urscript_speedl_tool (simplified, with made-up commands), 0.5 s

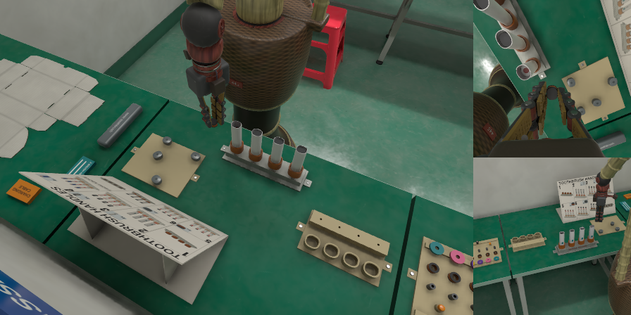R -76 602 525, -1 100 0, -78 -1 -62, 19. Base. Camera 787, -1 84 55, 100 2 0

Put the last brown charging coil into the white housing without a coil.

speedl(in_tool([0.069, -0.084, -0.024, -0.01, 0.02, -0.70]), a=5)
rq_move(239)
set_base([0.000, 0.000, 0.000])
